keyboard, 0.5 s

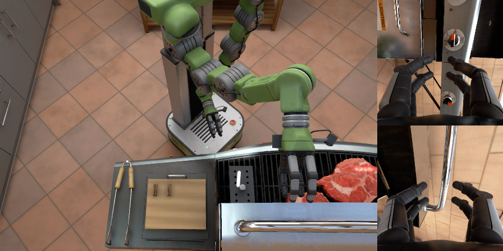R 213 758 183, -2 38 -93, -1 -93 -38, 49, tips 19 -33 146, 18 33 147, -18 32 146, -18 -33 146. L 77 1554 691, 24 0 -97, 1 -100 0, 28, tips 19 22 146, 18 -22 147, -18 -22 146, -18 21 147. Base. Camera 2318, -4 90 43, 100 4 0

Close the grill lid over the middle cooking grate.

R> a1 f15 s72 k2
